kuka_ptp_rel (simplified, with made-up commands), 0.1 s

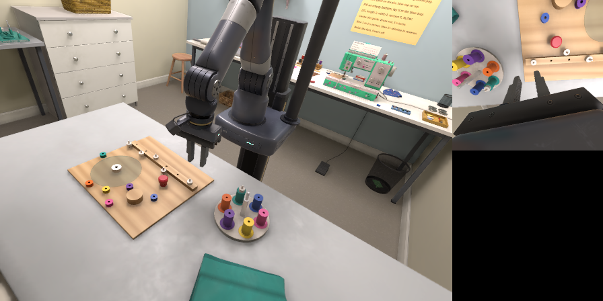R joints -7 33 97 0 51 -1, 466 50 127, -1 0 -100, 13 -99 0, 29. Torso joints 512. Base. Camera 889 354 546, -72 -37 -58, -54 83 14

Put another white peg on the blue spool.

PTP_REL {A1 0.68, A2 1.70, A3 0.44, A4 0.03, A5 -2.13, A6 -0.21}
